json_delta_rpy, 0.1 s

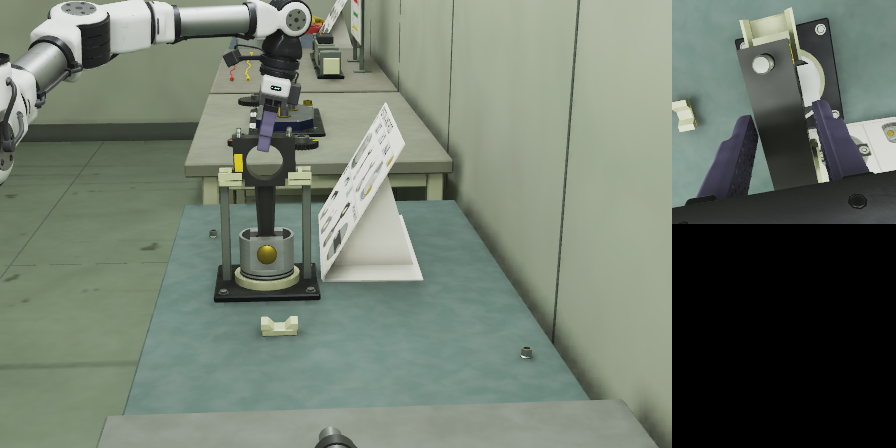R 605 494 273, -21 -1 -98, -1 100 0, 42. Base. Camera 621 -1170 641, 6 95 -30, 100 -7 0

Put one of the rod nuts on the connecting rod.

{"arm": {"position": {"x": 3.0, "y": -0.2, "z": 11.9}}}
